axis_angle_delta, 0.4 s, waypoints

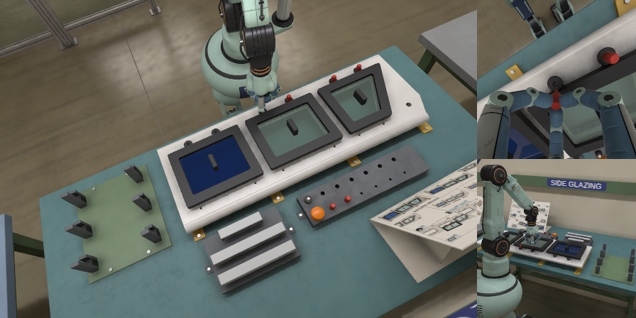R 263 -74 108, 1 0 -100, 88 48 1, 11, tips 0 -14 131, 11 6 132, -11 6 131. Base. Camera 809 -329 866, -46 11 -88, 43 90 -11

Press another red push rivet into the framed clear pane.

position: -0.4 0.0 -1.0; rotation: -0.37 0.93 -0.10 0.6; gripper: 0.0; thumb: 0.0 0.8 -0.5; index: -1.2 -0.7 -0.9; middle: 1.2 -0.7 -0.9
base: 0.0 0.0 0.0
